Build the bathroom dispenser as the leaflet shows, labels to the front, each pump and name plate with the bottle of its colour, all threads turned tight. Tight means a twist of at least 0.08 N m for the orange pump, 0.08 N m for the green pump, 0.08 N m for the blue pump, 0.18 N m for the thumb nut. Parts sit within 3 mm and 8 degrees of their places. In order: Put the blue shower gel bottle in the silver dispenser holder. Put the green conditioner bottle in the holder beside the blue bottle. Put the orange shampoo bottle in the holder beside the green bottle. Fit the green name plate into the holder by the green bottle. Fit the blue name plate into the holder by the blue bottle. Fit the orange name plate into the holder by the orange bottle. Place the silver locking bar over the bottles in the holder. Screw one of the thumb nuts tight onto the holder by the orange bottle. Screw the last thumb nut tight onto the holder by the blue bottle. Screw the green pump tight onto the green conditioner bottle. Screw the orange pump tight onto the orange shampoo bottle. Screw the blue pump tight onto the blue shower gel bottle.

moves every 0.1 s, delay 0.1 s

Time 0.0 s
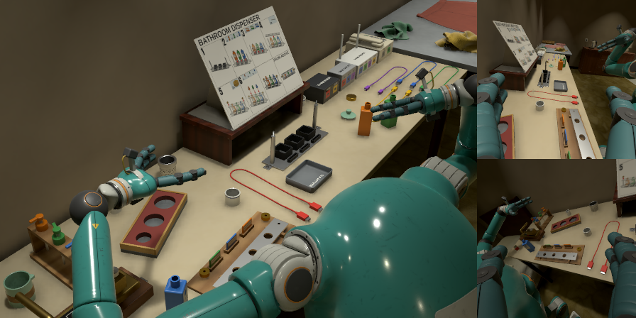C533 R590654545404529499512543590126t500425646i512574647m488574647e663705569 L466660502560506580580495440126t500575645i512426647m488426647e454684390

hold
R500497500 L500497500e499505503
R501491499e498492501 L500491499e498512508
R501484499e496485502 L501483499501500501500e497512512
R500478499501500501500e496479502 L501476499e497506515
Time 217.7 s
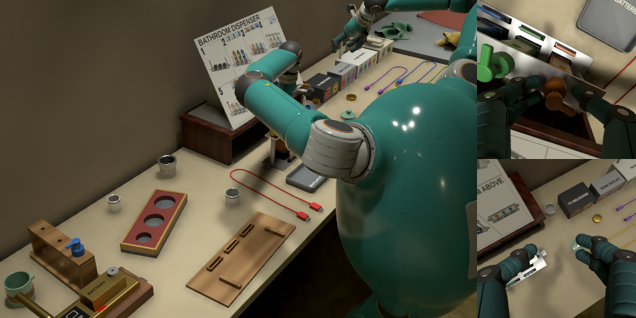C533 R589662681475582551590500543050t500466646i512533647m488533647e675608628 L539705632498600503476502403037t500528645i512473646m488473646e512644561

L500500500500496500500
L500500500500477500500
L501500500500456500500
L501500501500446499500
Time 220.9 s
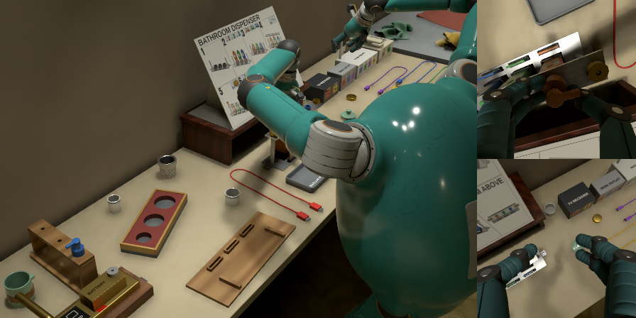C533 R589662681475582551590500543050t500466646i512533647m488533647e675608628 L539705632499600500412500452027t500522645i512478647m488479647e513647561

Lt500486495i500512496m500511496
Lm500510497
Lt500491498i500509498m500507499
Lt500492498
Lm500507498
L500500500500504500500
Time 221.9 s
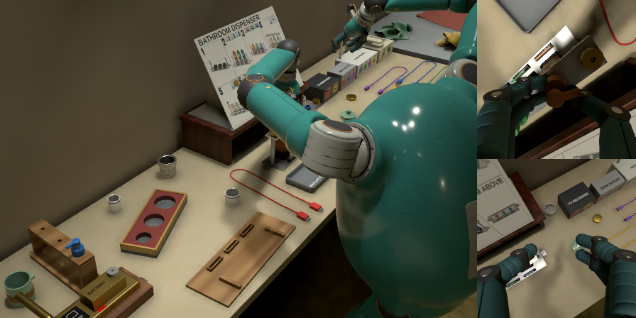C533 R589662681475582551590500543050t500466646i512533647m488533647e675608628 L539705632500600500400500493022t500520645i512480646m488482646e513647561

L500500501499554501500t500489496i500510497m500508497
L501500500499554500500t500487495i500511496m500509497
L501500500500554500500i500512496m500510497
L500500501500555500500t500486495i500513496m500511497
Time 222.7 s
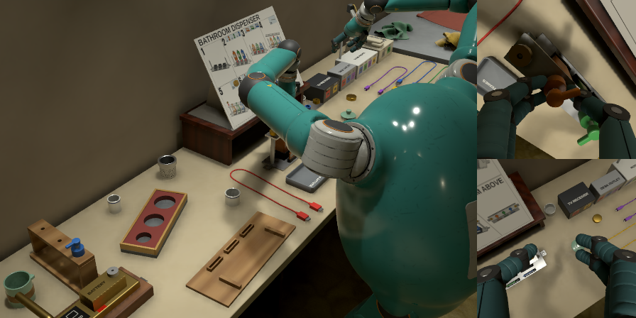C533 R589662681475582551590500543050t500466646i512533647m488533647e675608628 L540705633499600500498500600021t500519645i512480646m488482646e514646562

L501500500499554500500
L501500500500554500500
L501500500500554500500
L500501499500554500500
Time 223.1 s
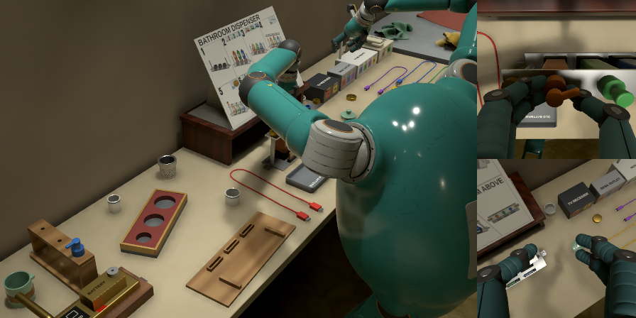C533 R589662681475582551590500543050t500466646i512533647m488533647e675608628 L540705632500600500571500570021t500519645i512480647m488482646e514645562

L500500499500555500500t500491497i500509497m500507497
L500500499499554501500t500489497i500511497m500509497
L500500500499554501500t500490497i500510497m500508497
L500501500500554500500t500488496i500511497m500509497
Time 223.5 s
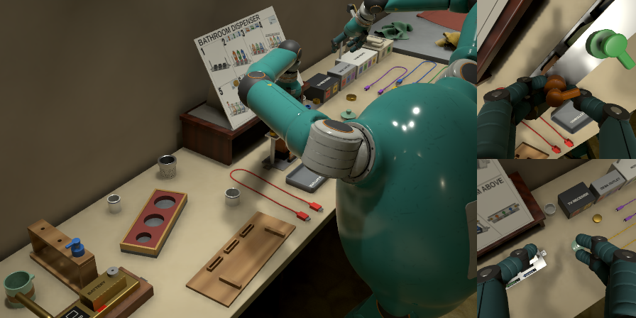C533 R589662681475582551590500543050t500466646i512533647m488533647e675608628 L540705632499600500600501496021t500519645i512480647m488482646e514645562

L500501499500554500500t500489496i500510496m500508497
L500500499499554500500t500488495i500511496m500509497
L500500500499555501500t500486495i500512496m500511497
L500501500500555501500t500491497i500509497m500507498
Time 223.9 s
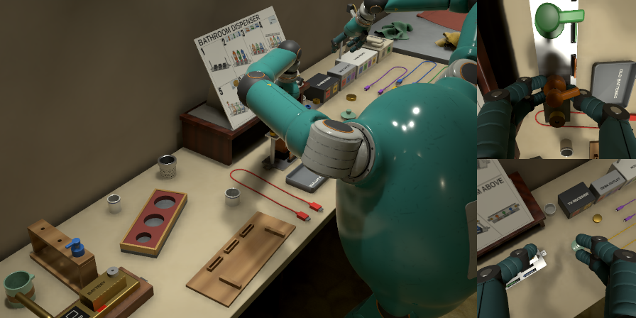C533 R589662681475582551590500543050t500466646i512533647m488533647e675608628 L540706632500600500566500425021t500519645i512480647m488482646e513645562

L500500500500554500500t500490496i500510496m500508497
L500501500499551500500t500488495i500511496m500509496
L502500500500533500500t500487495i500514495m500508497
L504500500t500487495i500517494m500505498
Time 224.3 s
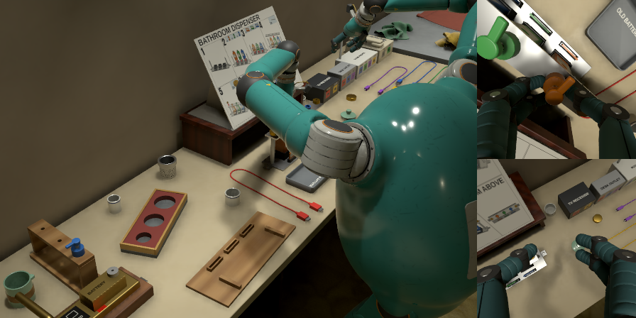C533 R589662681475582551590500543050t500466646i512533647m488533647e675608628 L538706632499600500498500400019t500518644i512478647m488486645e513645561

hold
Lm500504499
Lt500490496i500513496m500503499
L504499500t500497499i500504499m500501500
L503497500t500501500i500499500m500499500
L503488500t500502500i500498500m500498500
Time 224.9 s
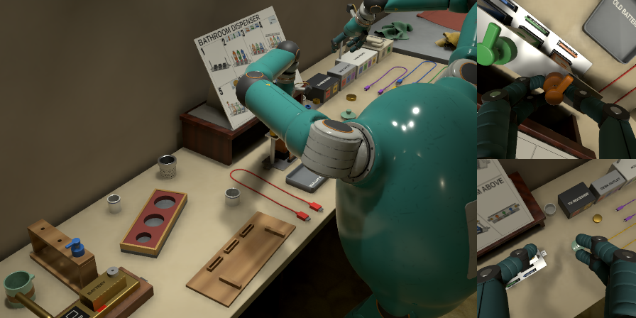C533 R589662681475582551590500543050t500466646i512533647m488533647e675608628 L538706632499600501494501400020t500519644i512478647m488486645e512645561

L502477500t500499500i500501500m500500499
L501471499500497500500t500501500i500499500m500500499
L498472498501492501500t500509501i500492500m500488501
L492478495504481502500t500510501i500493500m500486502
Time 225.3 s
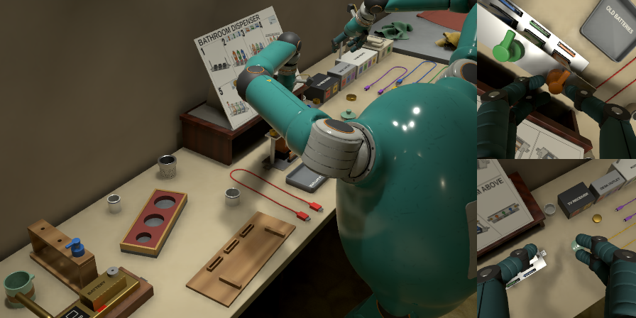C533 R589662681475582551590500543050t500466646i512533647m488533647e675608628 L539698632499600501495501400022t500520645i512477647m488485645e513640561

L486483493507470503500t500508501e480493488
L482488491510463504500t500504500m500494501
L480491490512460503500
L478492489513460501500
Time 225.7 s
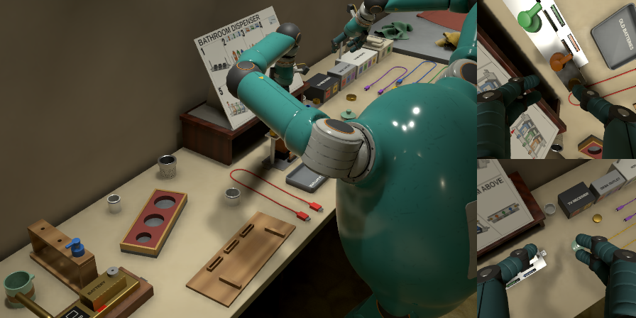C533 R589663681475582551590500543050t500466646i512533647m488533647e675608628 L533690629493599509534511407042t500530646i512470647m488472647e505636556

L478493489513460500500t500501500m500499500
L477493490514460499500
L477494490516460497500
L476494489517461496500
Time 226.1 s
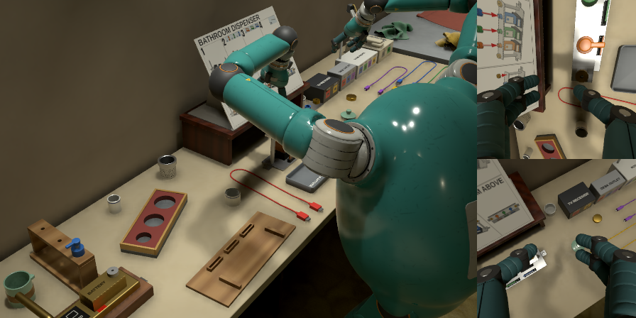C533 R589662681475582551590500543050t500466646i512533647m488533647e675608628 L523686625482596522580527446044t500531645i512470647m488471647e495634548

L475495489517462495500
L475495490518462493500
L475496489518462491500
L474495489519463490500
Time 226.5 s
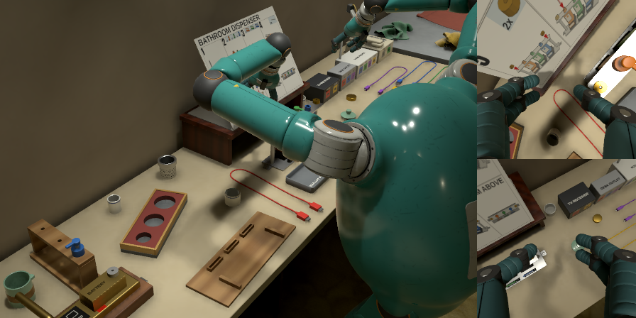C533 R589662681475582551590500543050t500466646i512533647m488533647e675608628 L512684620473590533596527506044t500531645i512470647m488470647e486635539

L473496489520464490500
L473496489520465489500
L473497488520465487500
L472497488521466486500
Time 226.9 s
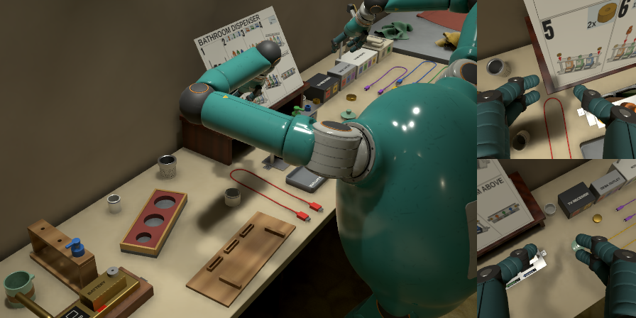C533 R589662681475582551590500543050t500466646i512533647m488533647e675608628 L501682616466584542580502560044t500531645i512470647m488470647e479639528

L472497487521467486500
L472497487522467484500
L471497486522468483500
L470498485522469483500
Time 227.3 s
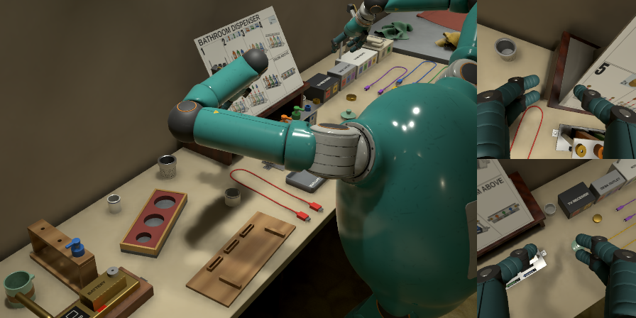C533 R589662681475582551590500543050t500466646i512533647m488533647e675608628 L488680610460577550537464586044t500531645i512470647m488470647e474645517

L470498485522469482500
L470498484522470481500
L470498483522471480500
L469498482522471479500
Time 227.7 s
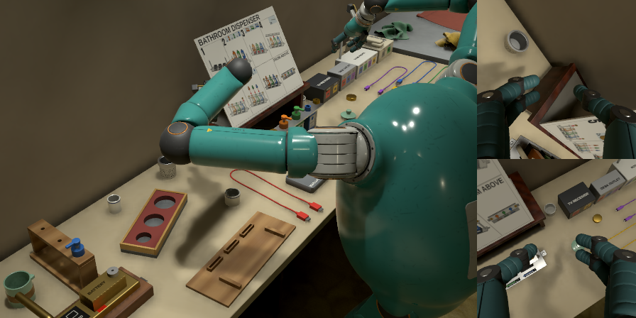C533 R589662681475582551590500543050t500466646i512533647m488533647e675608628 L475679603456571555485434574044t500531645i512470647m488470647e471651504

L468499481521471479500
L468499480520472478500
L468499479520472478500
L467500477520472477500
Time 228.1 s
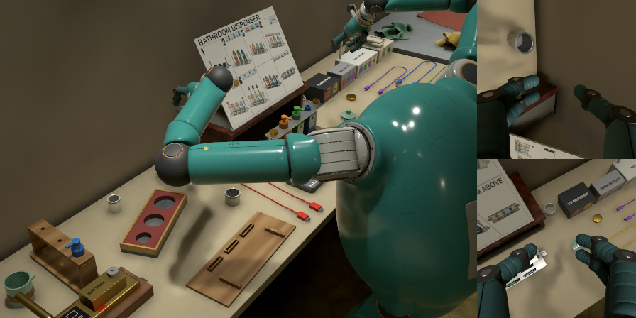C533 R589662681475582551590500543050t500466646i512533647m488533647e675608628 L463678596453568557443428539044t500531645i512470647m488470647e470656491

L467501475519473477500
L467500473518473476500
L467500471517473476500
L468501468516473476500e504499473
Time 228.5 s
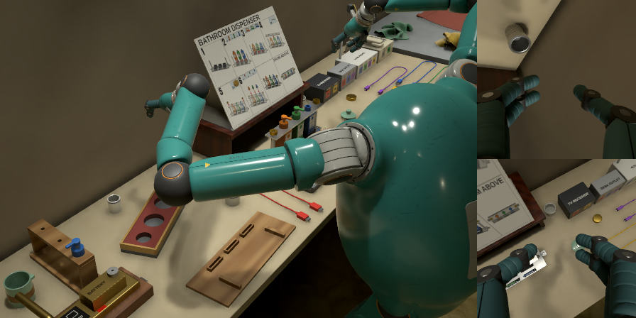C533 R589662681475582551590500543050t500466646i512533647m488533647e675608628 L446678584453568557413454483044t500531645i512470647m488470647e471659479

L467502465514473476500e504496474
L467503462512473475500
L468503459510473475500
L470503455506473477500
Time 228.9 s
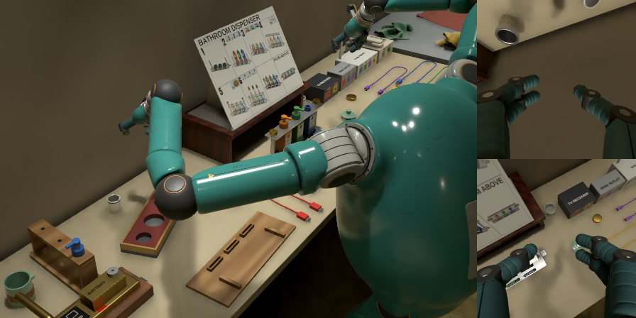C533 R589663681475582551590500543050t500466646i512533647m488533647e675609628 L432679569457572554419495442044t500531645i512470647m488470647e473659467

L471504452504474478500
L473506449501475478500
L475507446498477479500
L478507443495479481500
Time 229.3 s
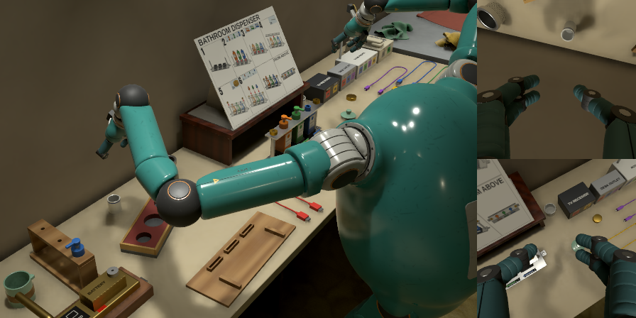C533 R589662681475582551590500543050t500466646i512533647m488533647e675608628 L420681547464583543451523416044t500531645i512470647m488470647e475655459

L481508441493481482500
L484509440490483483500
L487512439488485485500
L490513439487487486500
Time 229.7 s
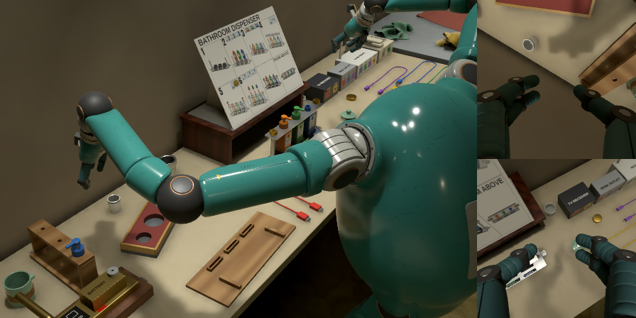C533 R589662681475582551590500543050t500466646i512533647m488533647e675608628 L412685521479594526485524404044t500531645i512470647m488470647e476650456

L493515440486490487500
L496516448487492489500
L499518459490493492500
L500519476494494495500
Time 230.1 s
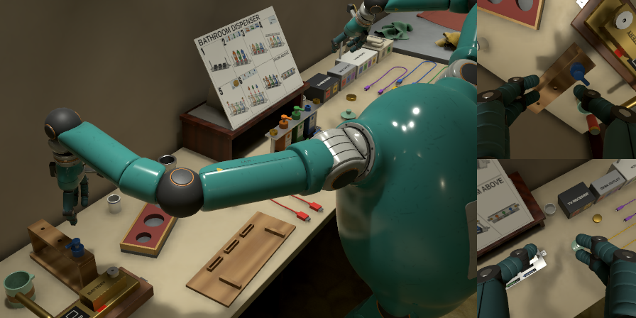C533 R589662681475582551590500543050t500466646i512533647m488533647e675608628 L409692496496600506503506400044t500531645i512470647m488470647e476647456

L500518491497497498500
L500512499
hold
hold
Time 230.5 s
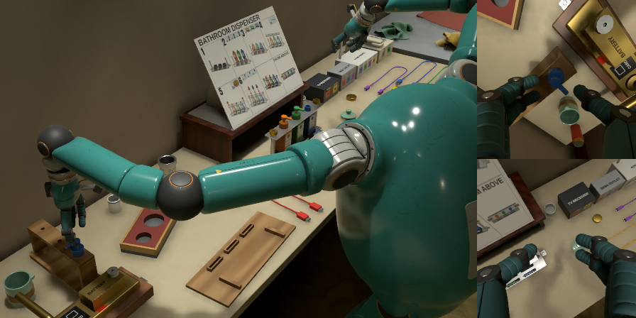C533 R589662681475582551590500543050t500466646i512533647m488533647e675608628 L409699489501600501509500400044t500531645i512470647m488470647e476649456

hold
L499509500500504500500
L498519499499507501500
L498521499499506501500
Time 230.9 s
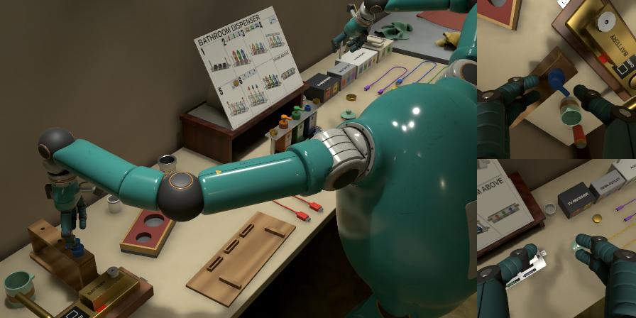C533 R589662681475582551590500543050t500466646i512533647m488533647e675608628 L409701489500600500505500400044t500531646i512470647m488470647e476649456

L499518499500503500500
L500517500
L500515500t500496500i500505500m500504500
L500509500t500488500i500512500m500512500
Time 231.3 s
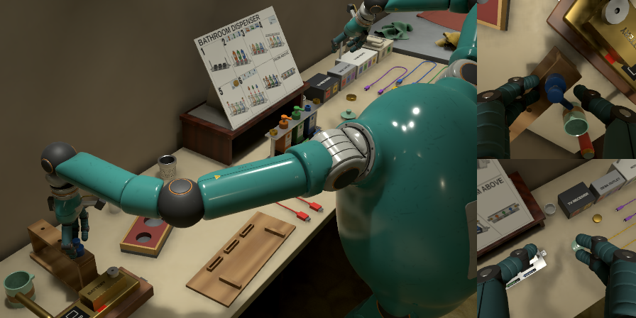C533 R589662681475582551590500543050t500466646i512533647m488533647e675608628 L409709489500600500501500400044t500531646i512470647m488470647e476653456

Lt500488500i500512500m500512500e501505500
Lt500497499i500503499m500503499
Lt500499500i500503500m500503500
Lt500496499i500503499m500503499
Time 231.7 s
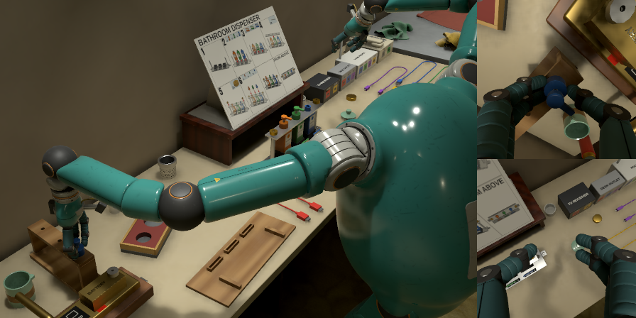C533 R589662681475582551590500543050t500466646i512533647m488533647e675608628 L409711489500600500501500400026t500522645i512479647m488479646e476655456

Lt500491498i500507499m500507499
Lt500488496i500509497m500509497
Li500509497
Lt500489496i500509497e500493499
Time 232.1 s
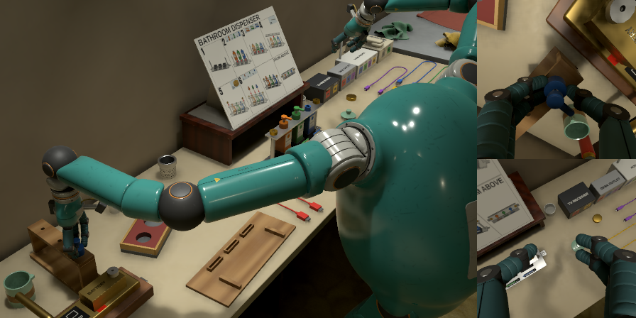C533 R589662681475582551590500543050t500466646i512533647m488533647e675608628 L409711489500600500501500400022t500520645i512481647m488481646e476655456

Le499485499
Le498483500
Le499484500
Le500485500
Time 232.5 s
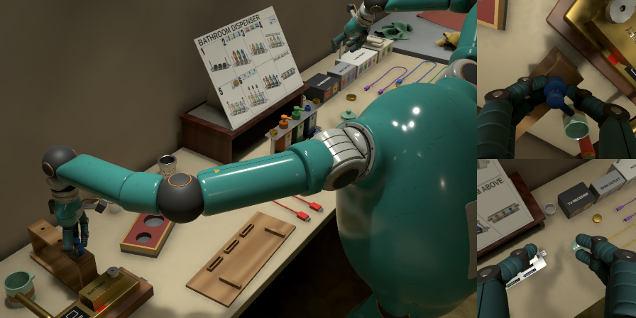C533 R589663681475582551590500543050t500466646i512533647m488533647e675608628 L409711489500600500501500400022t500520645i512481646m488482646e476650456

L500500500e500486501
Le499488502
Le500487502
L501501500e500488502
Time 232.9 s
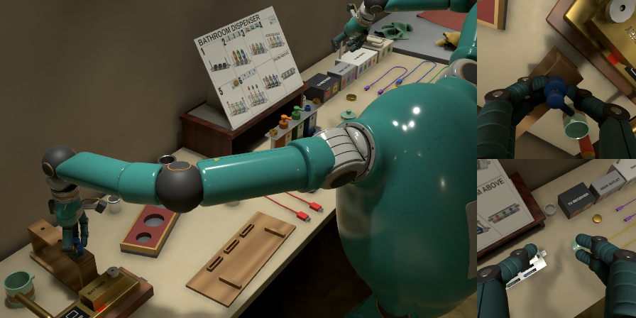C533 R589663681475582551590500543050t500466646i512533647m488533647e675608628 L409711489500600500501500400021t500520645i512481646m488482646e476644456

Le500488502
L500501499
Le500490503
hold
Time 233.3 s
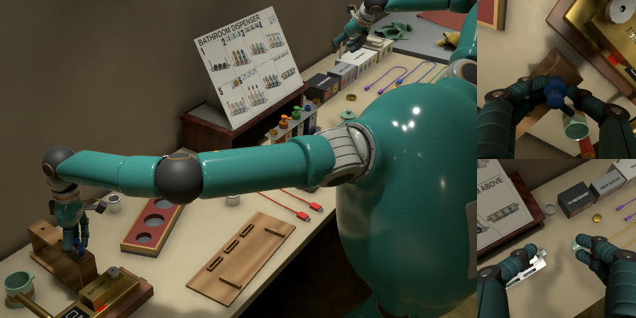C533 R589663681475582551590500543050t500466646i512533647m488533647e675608628 L409711489500600500501500400021t500520645i512481646m488482646e476640457

L500500500e500491503
Le499492504
L500500499
Le499493503
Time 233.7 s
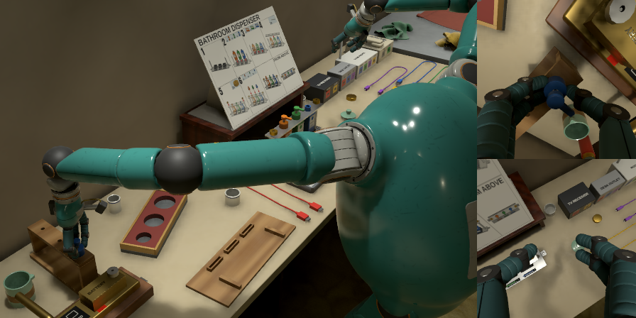C533 R589662681475582551590500543050t500466646i512533647m488533647e675608628 L409711489499600500501500400021t500520645i512481646m488482646e476636459

L501492500
L501480500
L500471499
L500466500
